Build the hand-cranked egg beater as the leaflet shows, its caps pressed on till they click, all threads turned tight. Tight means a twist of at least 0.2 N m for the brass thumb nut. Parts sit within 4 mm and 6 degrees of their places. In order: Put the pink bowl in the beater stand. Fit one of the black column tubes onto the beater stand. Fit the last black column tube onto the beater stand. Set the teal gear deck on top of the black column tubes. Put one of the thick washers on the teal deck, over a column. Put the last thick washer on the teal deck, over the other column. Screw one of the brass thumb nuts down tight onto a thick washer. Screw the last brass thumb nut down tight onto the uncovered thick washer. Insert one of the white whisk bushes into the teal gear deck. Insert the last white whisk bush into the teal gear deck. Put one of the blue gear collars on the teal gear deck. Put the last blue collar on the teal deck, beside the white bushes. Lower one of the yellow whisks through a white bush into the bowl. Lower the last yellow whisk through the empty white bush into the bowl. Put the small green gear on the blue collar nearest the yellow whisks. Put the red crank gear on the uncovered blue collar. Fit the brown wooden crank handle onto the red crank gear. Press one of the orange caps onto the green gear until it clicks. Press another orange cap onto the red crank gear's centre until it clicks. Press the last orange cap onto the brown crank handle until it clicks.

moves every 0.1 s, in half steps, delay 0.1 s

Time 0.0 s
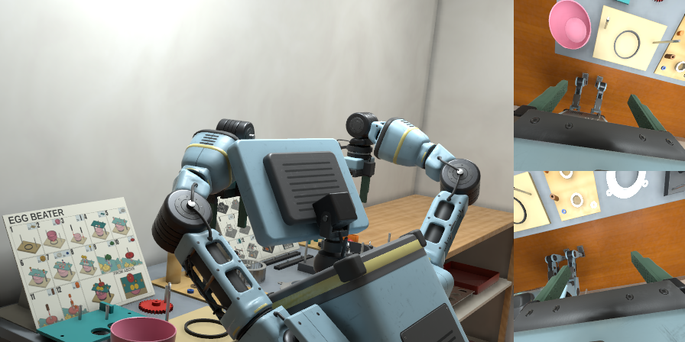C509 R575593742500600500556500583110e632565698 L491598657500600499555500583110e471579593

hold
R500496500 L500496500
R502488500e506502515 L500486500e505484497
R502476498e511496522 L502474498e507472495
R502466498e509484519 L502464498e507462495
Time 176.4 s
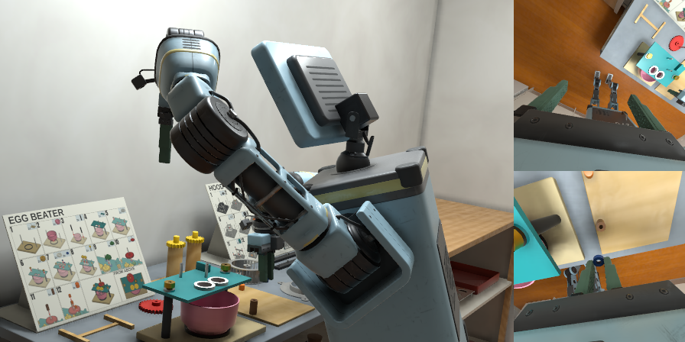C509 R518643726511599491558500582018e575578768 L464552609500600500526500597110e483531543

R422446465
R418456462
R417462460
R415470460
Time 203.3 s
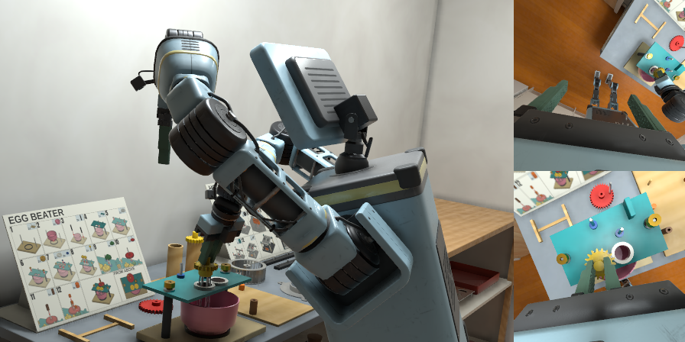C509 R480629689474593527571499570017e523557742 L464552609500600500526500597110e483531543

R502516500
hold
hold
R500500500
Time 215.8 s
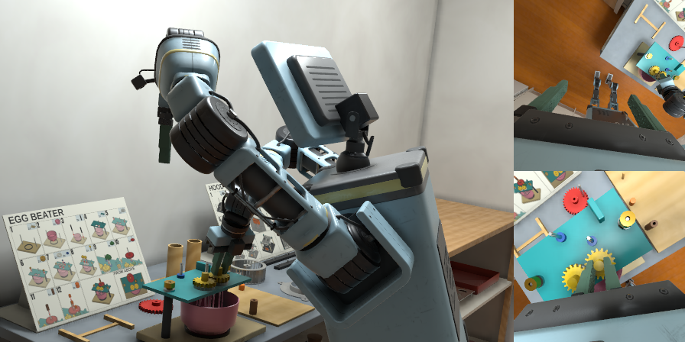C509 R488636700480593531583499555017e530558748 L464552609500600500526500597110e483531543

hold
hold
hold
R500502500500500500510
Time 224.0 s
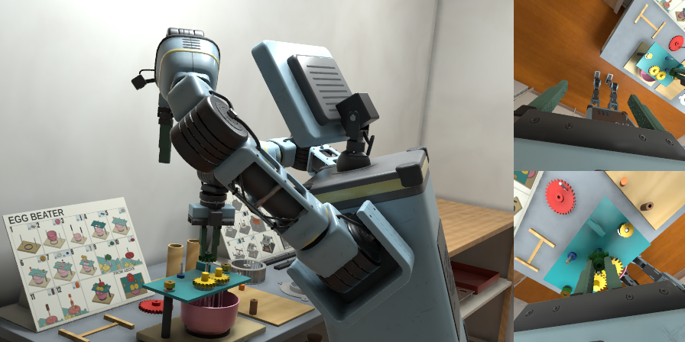C509 R481628708500600500595500532020e540561756 L464552609500600500526500597110e483531543

hold
R500502500
R500504500
R500508500
R500510500
R500510500
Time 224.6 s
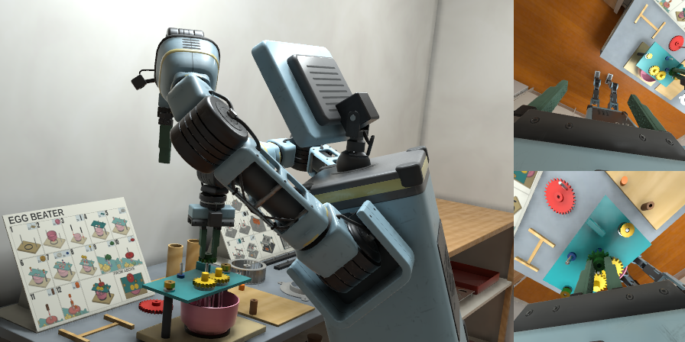C509 R481629708500600500595500532020e540561756 L464552609500600500526500597110e483531543

R500510500
R500510500
R500510500
R500510500
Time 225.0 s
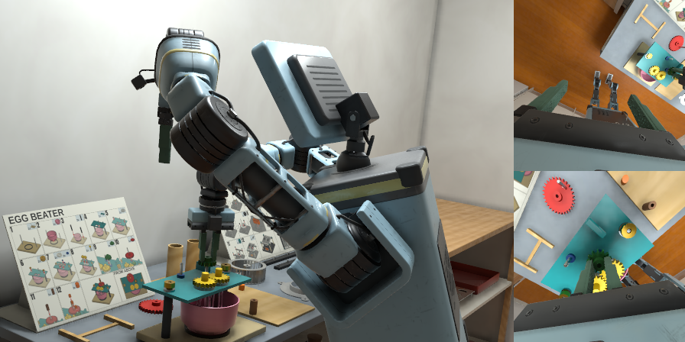C509 R481631708500600500595500532020e539562756 L464552609500600500526500597110e483531543

R500510500
R500510500
R500510500
R500510500
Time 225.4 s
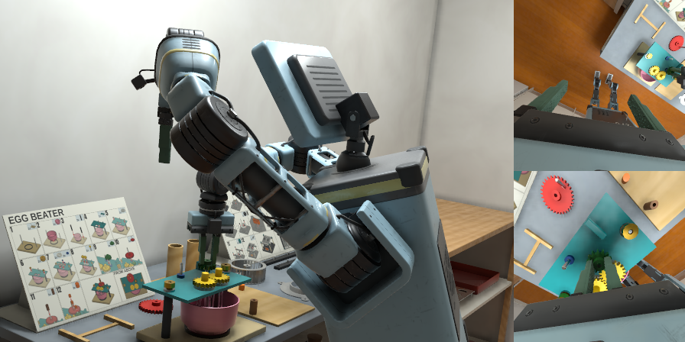C509 R481634708500600500595500532020e539563756 L464552609500600500526500597110e483531543

R500510500
R500510500
R500510500
R500510500
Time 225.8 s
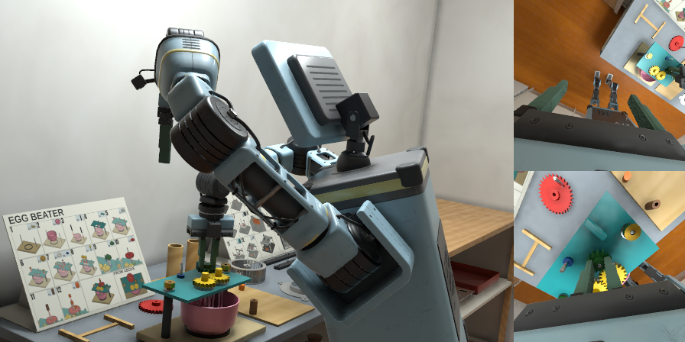C509 R481636708501600500595500532020e538564756 L464552609500600500526500597110e483531543

R500510500
R500508500
hold
hold
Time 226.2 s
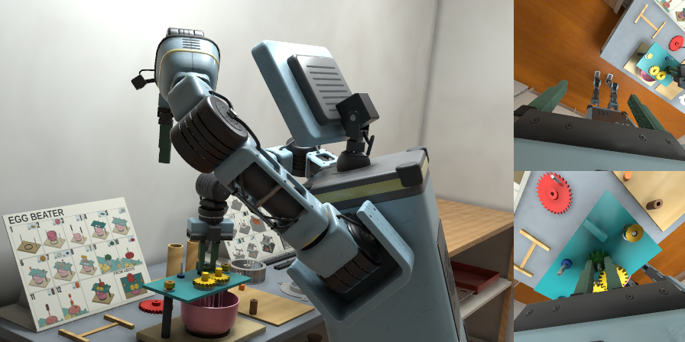C509 R481638708500600500595500532020e538565756 L464552609500600500526500597110e483531543

R500502500500498500510
hold
R500500500500500500500
hold
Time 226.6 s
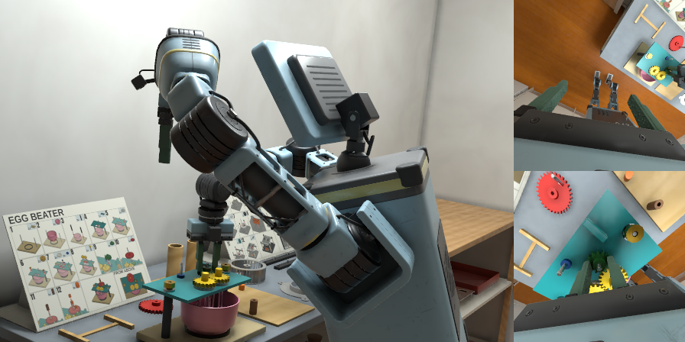C509 R481638708500600500594500533030e538565756 L464552609500600500526500597110e483531543

R498486500
R498464502500502500500
R484454514500508500504e505476497
R461462531500518500500
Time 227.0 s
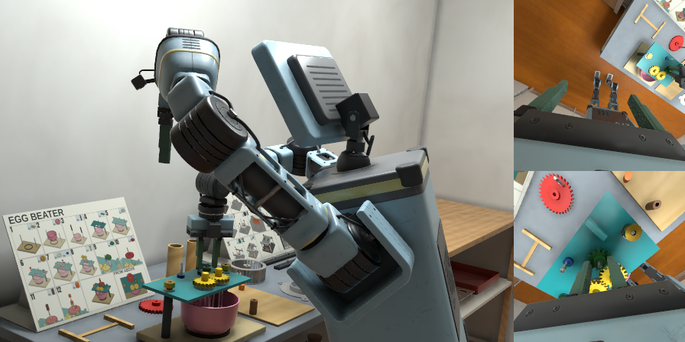C509 R480633709500600500595500531030e539562756 L464552609500600500526500597110e483531543

R443482547500526500500
R436506556500532500500
R433528557500534500500
R431542557500534500500e464522481
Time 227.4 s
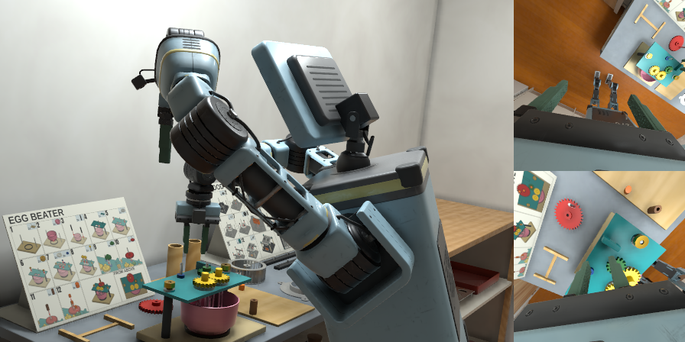C509 R468631720500600499599500511034e534564753 L464552609500600500526500597110e483531543

R436552554500532500500e459524476
R440560550502528500500
R445570545502526502500
R452580540502522502500
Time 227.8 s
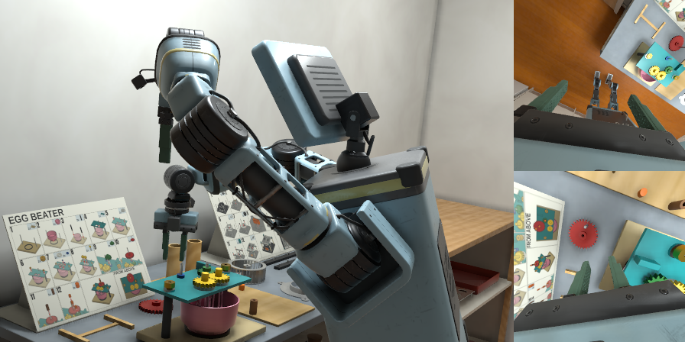C509 R454642731501600499599499487034e525571748 L464552609500600500526500597110e483531543

R463584531502518500500
R475582519502512502500
R486570510500506502500
R495552505e488524488
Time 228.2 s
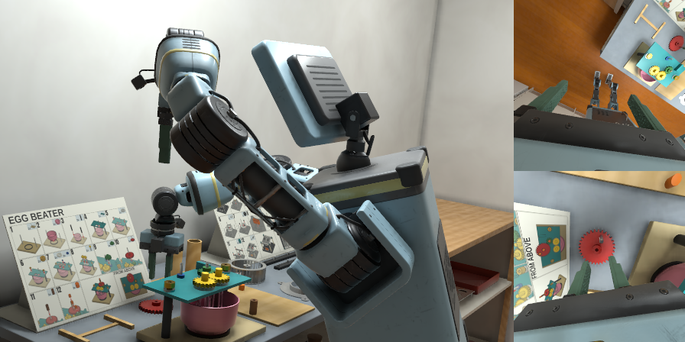C509 R447661738501600499597499475034e519583743 L464552609500600500526500597110e483531543

R498534500
R500516500
R500506500
hold
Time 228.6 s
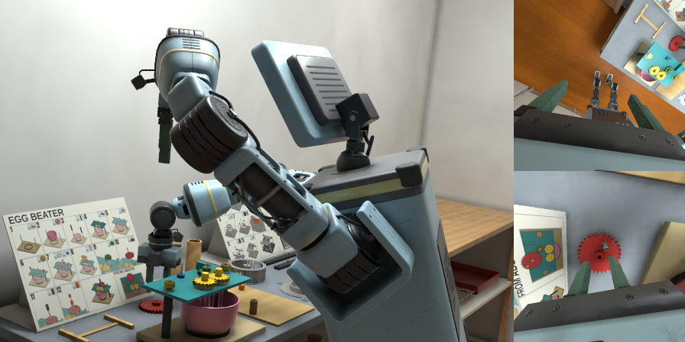C509 R447666738500600499597500475034e518584742 L464552609500600500526500597110e483531543

hold
hold
R500518500
R500534500
